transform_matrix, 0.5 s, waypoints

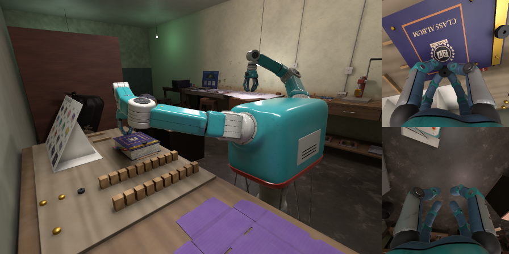R 388 -292 274, 0 -1 -100, 89 -46 0, 28, tips 0 -21 123, 21 0 123, 0 21 124, -21 0 123. L 524 504 110, 0 -1 -100, -83 -56 1, 17, tips 0 14 123, 16 0 122, 0 -16 123, -14 0 123. Base. Camera -376 758 410, 77 -56 -30, -59 -81 -1
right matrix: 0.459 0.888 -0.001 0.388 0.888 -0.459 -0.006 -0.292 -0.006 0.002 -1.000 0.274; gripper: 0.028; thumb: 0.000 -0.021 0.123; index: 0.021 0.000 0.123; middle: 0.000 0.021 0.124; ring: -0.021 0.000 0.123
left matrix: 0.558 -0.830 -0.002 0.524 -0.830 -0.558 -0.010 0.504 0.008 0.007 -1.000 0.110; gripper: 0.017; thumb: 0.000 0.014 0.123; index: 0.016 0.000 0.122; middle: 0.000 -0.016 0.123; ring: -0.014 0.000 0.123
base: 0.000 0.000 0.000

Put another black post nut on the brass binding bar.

right matrix: 0.459 0.888 -0.003 0.389 0.888 -0.459 -0.006 -0.292 -0.007 0.000 -1.000 0.274; thumb: 0.000 -0.020 0.123; middle: 0.000 0.020 0.124
left matrix: 0.558 -0.830 -0.003 0.525 -0.830 -0.558 -0.010 0.504 0.007 0.008 -1.000 0.109; gripper: 0.002; thumb: 0.000 0.005 0.118; index: 0.003 0.001 0.115; middle: 0.002 -0.003 0.117; ring: -0.001 0.001 0.117
base: -0.013 0.000 -0.006
